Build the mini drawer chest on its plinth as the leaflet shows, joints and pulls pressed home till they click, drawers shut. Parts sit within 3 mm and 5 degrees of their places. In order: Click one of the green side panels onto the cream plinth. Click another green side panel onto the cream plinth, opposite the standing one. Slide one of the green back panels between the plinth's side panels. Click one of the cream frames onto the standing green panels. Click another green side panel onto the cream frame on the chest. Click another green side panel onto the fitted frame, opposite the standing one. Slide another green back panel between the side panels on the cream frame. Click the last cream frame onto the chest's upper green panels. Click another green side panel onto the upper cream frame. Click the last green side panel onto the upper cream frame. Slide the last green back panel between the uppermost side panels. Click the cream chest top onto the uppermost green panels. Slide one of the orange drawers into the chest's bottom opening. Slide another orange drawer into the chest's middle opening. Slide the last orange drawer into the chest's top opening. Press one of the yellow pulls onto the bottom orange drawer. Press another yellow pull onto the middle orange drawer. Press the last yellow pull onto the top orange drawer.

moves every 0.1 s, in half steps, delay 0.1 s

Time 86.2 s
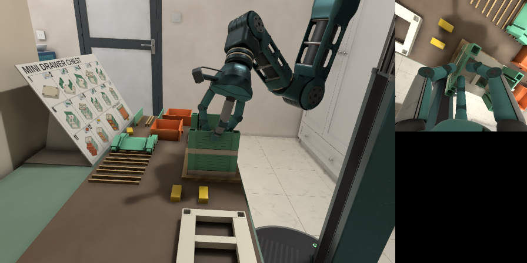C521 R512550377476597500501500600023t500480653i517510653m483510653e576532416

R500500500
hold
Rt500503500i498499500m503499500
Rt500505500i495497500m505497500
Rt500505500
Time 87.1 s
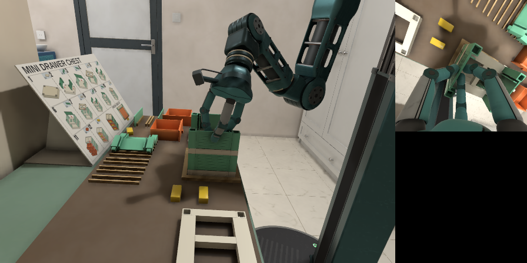C521 R512551377475597500501500600010t500486653i511506653m489507653e577532416

Rt500500499i495497499m507496499
Rt500510496i490494494m511494493
Rt500520490i479488484m521488483
Rt500527483i470483472m530483471
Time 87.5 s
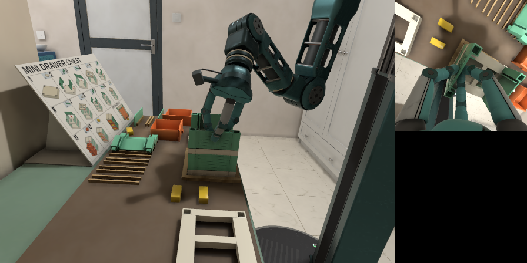C521 R512551377475597500501500600001t500487652i506504652m494504653e577532416

Rt500525484i471483474m529483473
hold
Rm528484475
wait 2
R499504502498500496500
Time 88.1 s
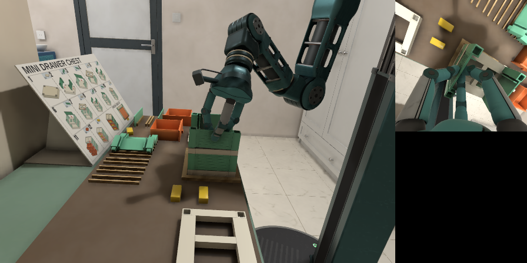C521 R512551377475597500501500600000t500488651i505503651m495503651e577532416

R496510502497500494500
R497516501
R499520502499500497500
R501522503
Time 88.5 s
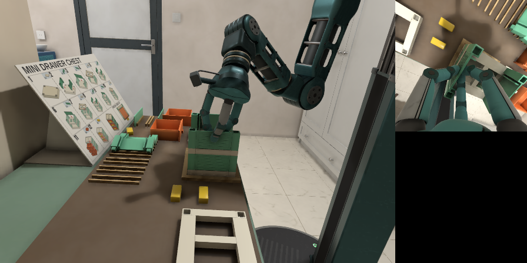C521 R512552377478597498501502600000t500489651i505503651m495503651e576532416

R499520502m528484474
R499512502
R499504502
R500498500
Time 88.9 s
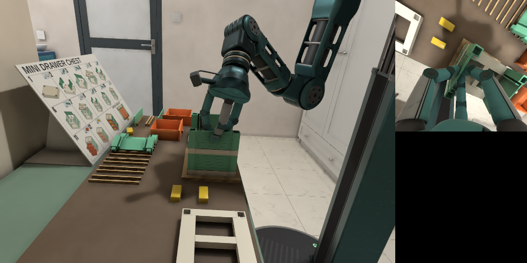C521 R512552377478598497501503600000t500489651i505503651m495503651e576532416

R500492500
R500490500
Rt500523486i474485477m527485477
Rt500519490i478487483m522487483
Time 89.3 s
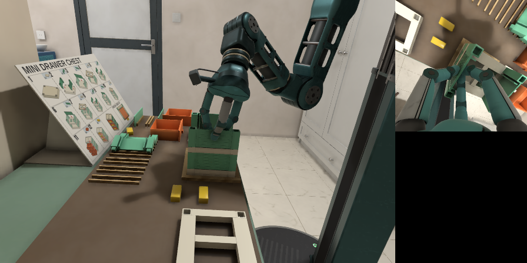C521 R512550377479598498501502600000t500489651i505503651m495503651e575532416

Rt500521488i476486480m525486479
Rt500524486i473484477m528484476
Rt500525485i472484475m529483474
R500502500
R500506500t500525484
R500506500
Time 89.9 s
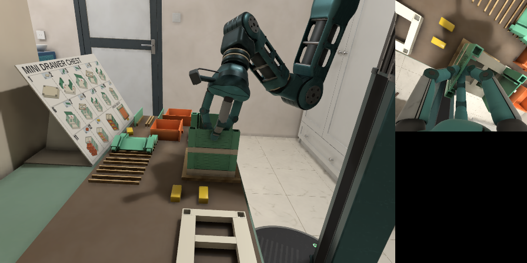C521 R512550377479598498501502600000t500489652i505503651m495503651e575532416

R502504501
Rt500520488i477487481m524486480
Rt500518490i480488484m521488484
Rt500514492i483490488m517490487
Rt500506497i493496496m507496496
Rt500500499i500500499m500500499
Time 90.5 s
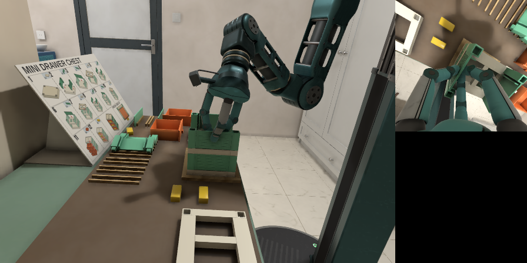C521 R512551377479598498501502600001t500487652i506503652m494503652e575532416

Rt500499500i501500500m499500500
Rt500499500i501501500m499501500
Rt500499500i501501500m499501500
Rt500496500i505503500m495503500
Rt500492500i508505500m489506500
Rm488507500
Rt500498500i505503501m490506500
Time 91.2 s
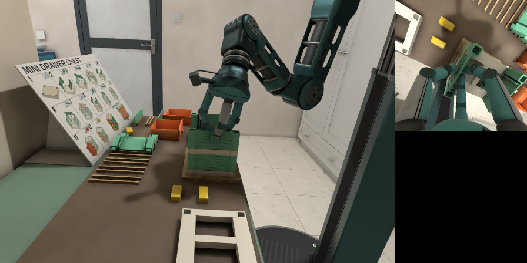C521 R512551377479598498501502600014t500481652i511507652m489507652e576532416

R500498500t500502500m497502501
R500480500m501499501
R496458502502504501500i501501500
R475452523509522505500
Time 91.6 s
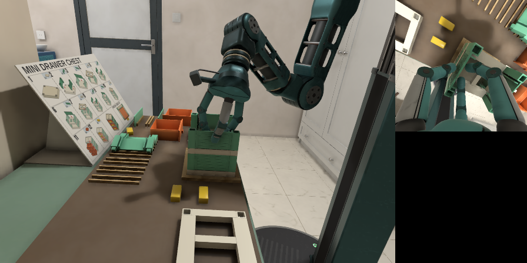C521 R512550377479598498501502600024t500480652i516509652m481511653e575532416

R452462548517542507500
R431478571521556507500
R422490584523562508500
R416502590523556504500
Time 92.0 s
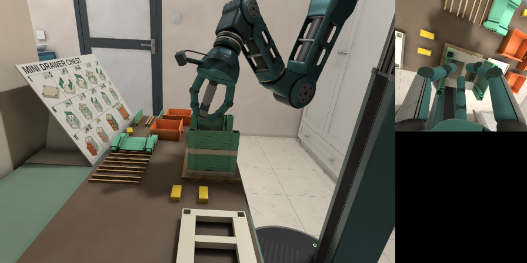C521 R503542387477596514527493596023t500480652i517510652m482510653e567530413

R415508592522548501500
R415514592518540497500
R416520595515536495500
R418526596509534496500
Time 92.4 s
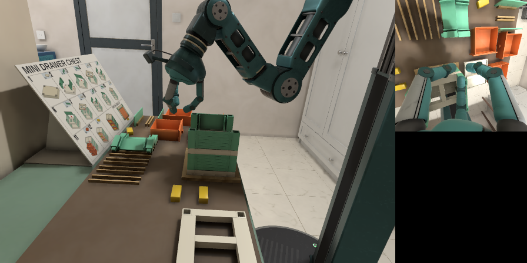C521 R486543407486593535559480578023t500480652i517510652m482510653e556526413

R422530596506534497500
R424532600503536499500
R426534601501536503500
R430538603498538508500
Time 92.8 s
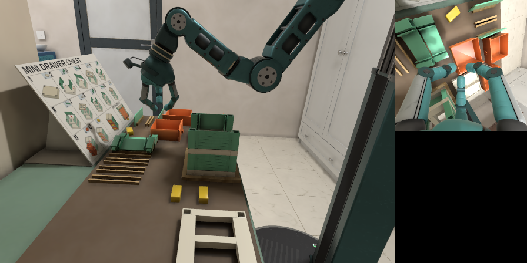C521 R470549427500591541576474559023t500480652i517510652m482510653e544520418

R433538605496542511500
R435534606492544514500
R434528607489546519500
R439524606486550524500
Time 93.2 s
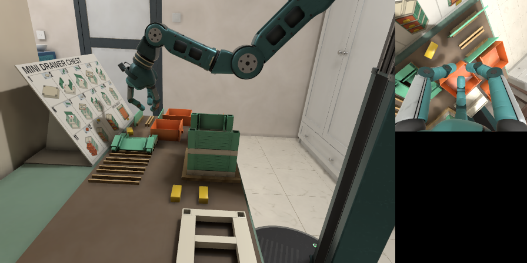C521 R458556447506592538590478537023t500480652i517510652m482510653e533512427

R443522603483550525500
R459524576485536522500
R476528546491522516500
R491524520
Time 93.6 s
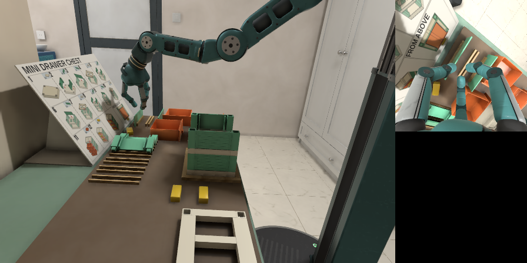C521 R446561468504596527600495505023t500480652i517510652m482510653e525502438

hold
R500502500501500503500
hold
hold
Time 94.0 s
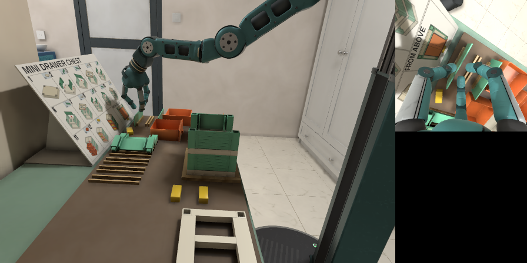C521 R444564472500597524600500498023t500480652i517510652m482510653e525501440

hold
hold
R499516497
R499532497
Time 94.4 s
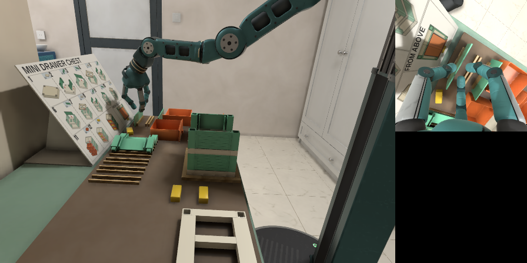C521 R444565472500597524600500498023t500480652i517510652m482510653e525502440

R498536499
R499530502498500499500
R500518500
R500506500500500500500
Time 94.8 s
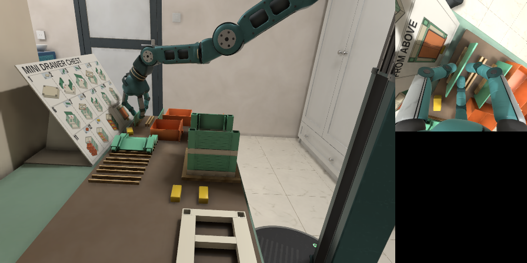C521 R444571472501597524600500498023t500480652i517510652m482510653e523499440

hold
hold
Rt500502500i498499500m503498500
Rt500505500i496498500m505497500
hold
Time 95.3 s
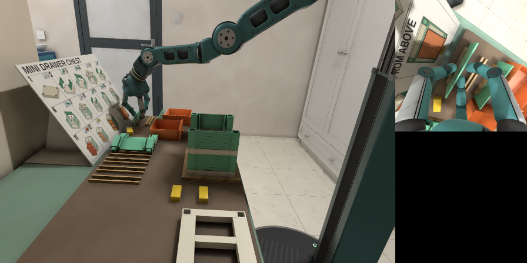C521 R444572472501597524600500498022t500481652i517510652m483510653e523499440

Rt500505500i496498500m505497500
Rt500505500i496498500m505497500
Rt500505500i496498500m505497500
Rt500505500i496497500m505497499
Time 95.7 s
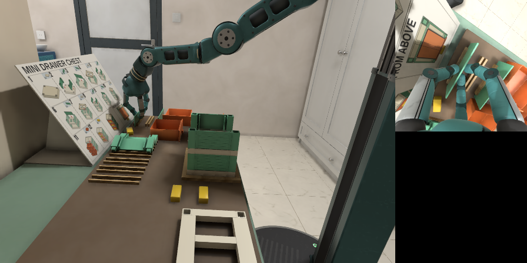C521 R444572472501597524600500498010t500487652i512507653m489506653e523499440

Rt500499500i495497500m501500499
Ri495497499
Ri494497499
Rt500512495i488493492m513493493
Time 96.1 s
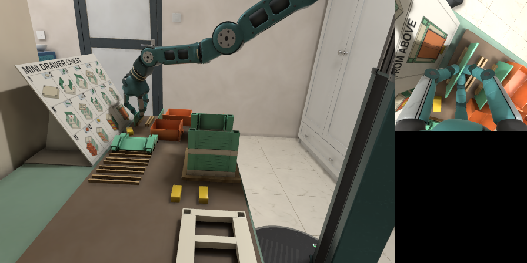C521 R444572472501597524600500498006t500487653i509505653m490505653e523499440

Rt500522488i478487482m524486483
Rt500528482i471483473m531482474
Rm529483475
hold
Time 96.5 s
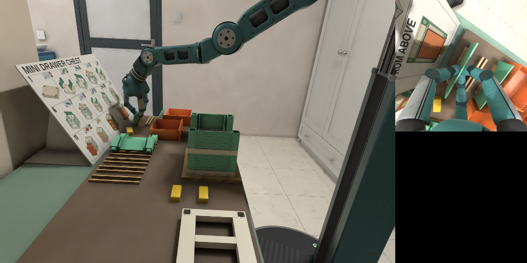C521 R444572472501597524600500498000t500489652i505503651m494503651e523499440

hold
R500494500
R500482500e500484500
R500466500e500466500
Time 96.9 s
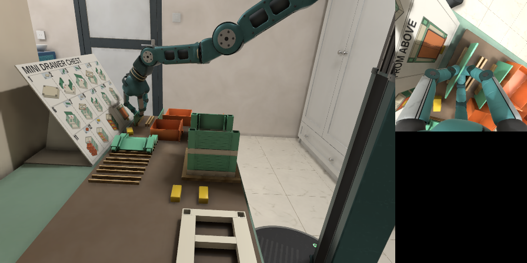C521 R444571472501597524600500498000t500489652i505503651m494503651e523499440

R500452500e503458499
R503452499e503462499
R500458500e500458500
R500474500e497458501
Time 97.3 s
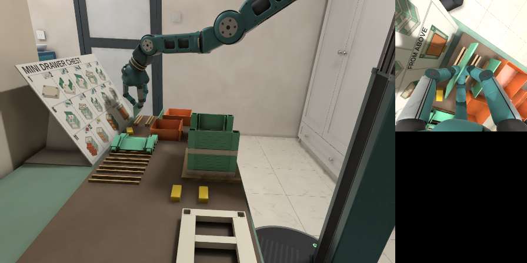C521 R444561472501597524600500498000t500489652i505503651m494503651e523491440

hold
hold
R500500500
hold
